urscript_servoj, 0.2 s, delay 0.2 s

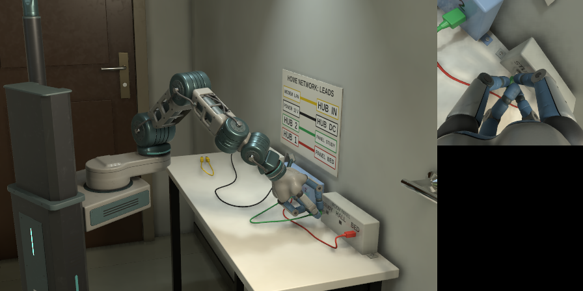R joints 17 83 45 84 -38 23 46, 322 -602 54, 51 -42 -75, -55 -83 9, 10, tips 0 -14 158, 23 0 157, 0 16 160, 12 0 137. Torso joints 539. Base. Camera -942 -1349 666, 72 63 -28, 66 -75 0
servoj([0.2990, 1.4414, 0.7831, 1.4631, -0.6679, 0.3955, 0.8071])
rq_move(238)
set_thumb([0.000, -0.014, 0.158])
set_index([0.023, 0.000, 0.157])
set_middle([0.000, 0.016, 0.160])
set_ring([0.012, 0.000, 0.137])
set_torso([0.539])
set_base([0.000, 0.000, 0.0000])

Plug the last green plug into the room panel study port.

servoj([0.2496, 1.4652, 0.7747, 1.4904, -0.6205, 0.3186, 0.7863])
rq_move(255)
set_thumb([0.000, -0.009, 0.155])
set_middle([0.000, 0.007, 0.156])
set_ring([0.011, 0.000, 0.137])
set_base([0.000, 0.000, 0.0005])
